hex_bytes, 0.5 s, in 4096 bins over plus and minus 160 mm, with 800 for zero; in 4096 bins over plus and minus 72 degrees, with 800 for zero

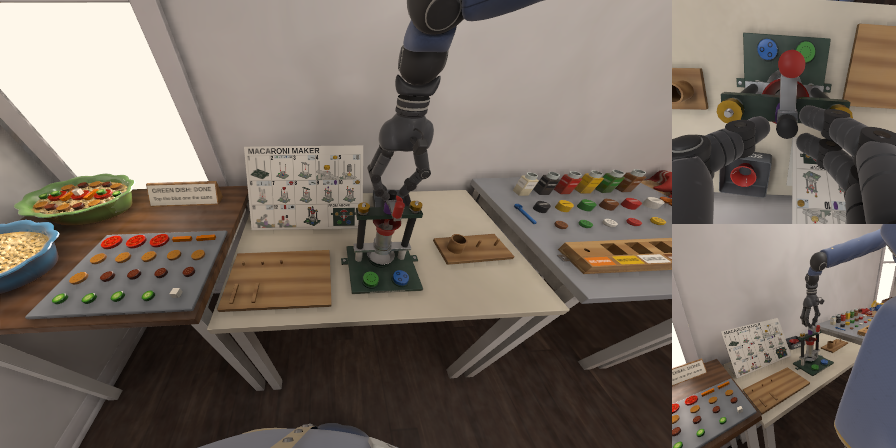R 144 310 471, -1 100 1, -100 -1 -5, 27, tips 0 -26 176, 15 24 178, -15 24 178. Head 8 42. Camera 589, 0 67 74, 100 0 0

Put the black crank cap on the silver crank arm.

7F9814726800800800DC08008427F68007B47F48007B77FB800800
